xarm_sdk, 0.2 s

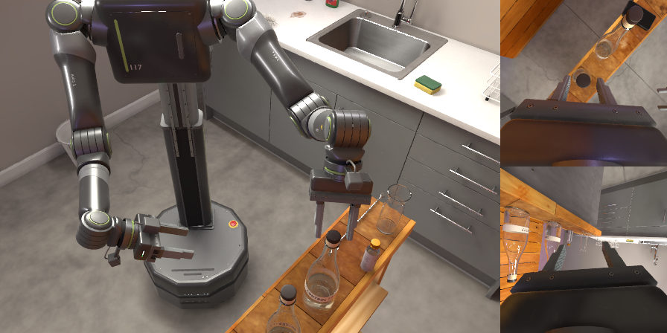R 617 91 112, -13 88 -46, -95 -25 -20, 70. L 714 406 275, 41 -5 -91, -13 -99 0, 50. Camera 1189 223 937, -71 3 -71, 3 100 0
right.set_servo_cartesian([616.6, 90.9, 112.4, -156.8, 59.7, -55.1])
right.set_gripper_position(543)
left.set_servo_cartesian([713.6, 405.7, 275.2, -180.0, -24.5, -7.6])
left.set_gripper_position(387)

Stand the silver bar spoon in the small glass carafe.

right.set_servo_cartesian([616.6, 91.0, 112.2, -156.9, 59.7, -55.1])
left.set_servo_cartesian([714.0, 406.1, 275.0, -180.0, -24.4, -7.6])
left.set_gripper_position(396)
